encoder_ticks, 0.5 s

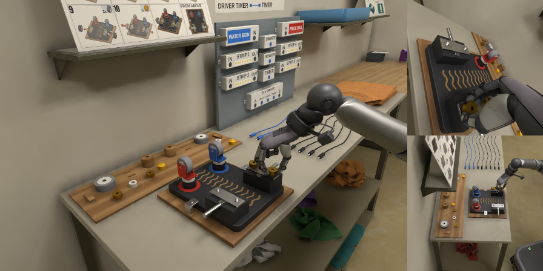R joints 139 121 63 134 -100 -82 5, 348 -334 75, 0 0 -100, 98 19 0, 17, tips 12 25 104, 20 53 105, 5 55 105, -9 36 47. Torso joints 703. Base. Camera 247 249 426, 40 -82 -40, -91 -42 -5
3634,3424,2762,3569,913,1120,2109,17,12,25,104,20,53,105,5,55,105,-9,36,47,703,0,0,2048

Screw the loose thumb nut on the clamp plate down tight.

3607,3389,2753,3656,721,1056,2502,0,19,63,82,17,33,96,4,35,95,-9,36,47,703,0,0,2048
